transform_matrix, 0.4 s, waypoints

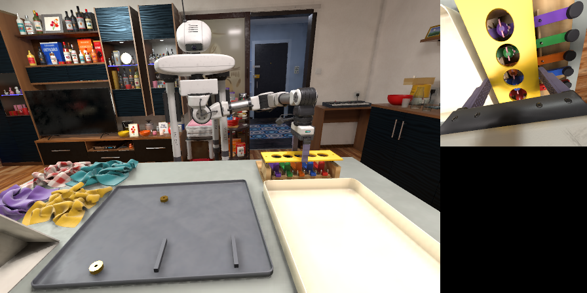R 672 325 111, 0 0 -100, -97 24 0, 99. Base. Camera 1324 -146 411, -92 21 -33, 23 97 -4
matrix: -0.242 -0.970 0.001 0.672 -0.970 0.242 -0.003 0.325 0.002 -0.001 -1.000 0.111; gripper: 0.099
base: 0.000 0.000 0.000

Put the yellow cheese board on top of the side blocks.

matrix: -0.242 -0.970 0.001 0.672 -0.970 0.242 -0.003 0.325 0.002 -0.001 -1.000 0.101; gripper: 0.090
